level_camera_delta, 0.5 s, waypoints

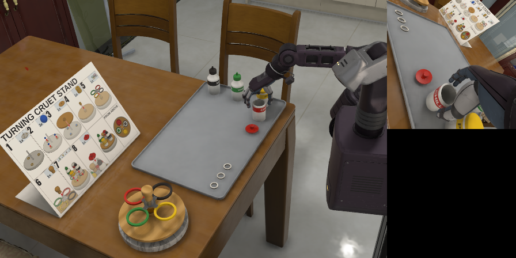R 137 1039 1339, 0 100 0, -100 0 -3, 58, tips 12 4 104, 20 75 105, 5 75 105, -8 34 56, -18 33 50. Base. Camera 1901, -6 65 76, 100 9 0

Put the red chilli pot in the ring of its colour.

R500503500500500500486t500507500i500493500m500494500r500500500l500500500 B500500500
